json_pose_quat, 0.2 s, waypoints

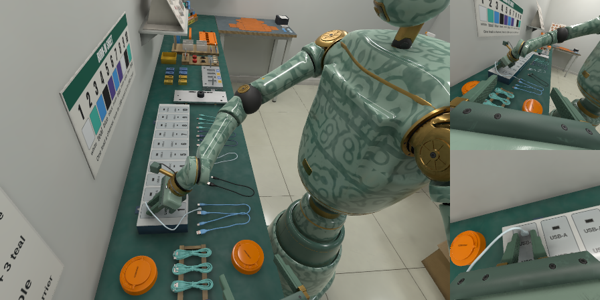R 635 30 66, 65 -1 -76, -5 -100 -2, 23. L 409 312 227, 22 -95 -20, -97 -23 -1, 110. Base. Camera 532 495 717, -17 -73 -66, -99 15 9
{"right": {"position": [0.635, 0.030, 0.066], "rotation": [0.003, -0.937, 0.025, -0.348], "gripper": 0.023}, "left": {"position": [0.409, 0.312, 0.227], "rotation": [0.389, 0.606, -0.485, 0.496], "gripper": 0.110}, "base": [0.000, 0.000, 0.000]}

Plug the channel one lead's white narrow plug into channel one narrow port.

{"right": {"position": [0.624, 0.030, 0.086], "rotation": [-0.001, -0.938, 0.024, -0.347]}}
